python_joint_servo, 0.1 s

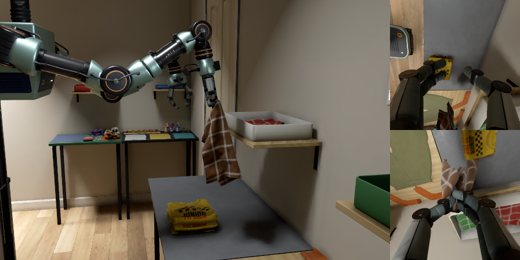R joints 67 -4 58 -3 -113 -78, 704 -210 1296, 20 -2 -98, 18 98 2, 0, tips 0 -6 146, 12 4 146, -12 5 147. L joints 54 0 74 1 -116 -172, 664 237 1239, 19 -1 -98, 97 14 19, 31, tips 0 24 145, 12 -23 147, -12 -23 146. Torso joints 920. Base. Camera 419 -1363 1413, 19 97 -18, 98 -19 1
right.servo_j([1.169, -0.062, 1.014, -0.058, -1.980, -1.360])
right.gripper.move(0.000)
right.move_thumb(0.000, -0.006, 0.146)
right.move_index(0.012, 0.004, 0.146)
right.move_middle(-0.012, 0.005, 0.147)
left.servo_j([0.934, 0.002, 1.293, 0.011, -2.032, -2.998])
left.gripper.move(0.031)
left.move_thumb(0.000, 0.024, 0.145)
left.move_index(0.012, -0.023, 0.147)
left.move_middle(-0.012, -0.023, 0.146)
torso.move(0.920)
base.move(0.000, 0.000, 0.000)

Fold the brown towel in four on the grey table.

right.servo_j([1.159, -0.063, 1.015, -0.058, -1.973, -1.359])
right.move_thumb(0.000, 0.019, 0.130)
right.move_index(0.012, -0.016, 0.136)
right.move_middle(-0.012, -0.016, 0.136)
left.servo_j([0.928, 0.002, 1.288, 0.010, -2.022, -2.998])
left.move_thumb(0.000, 0.025, 0.146)
left.move_middle(-0.012, -0.024, 0.147)
torso.move(0.931)
